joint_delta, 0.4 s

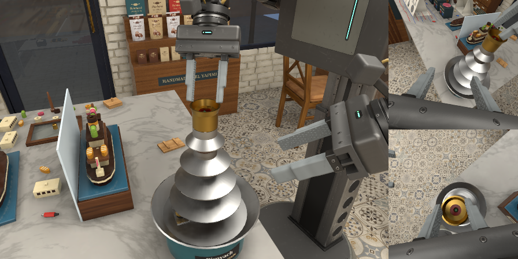R joints 114 -5 -102 77 -58 10 -50, 591 128 397, 31 37 -88, 75 -66 -1, 43. L joints 107 72 -106 114 -33 10 -91, 569 312 368, 53 -62 -58, -76 -65 0, 68. Torso joints 822. Base. Camera 833 530 615, -41 -75 -53, -87 49 -2

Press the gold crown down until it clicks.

R486499494503507487499500 L499499500498500501500500 B500500500
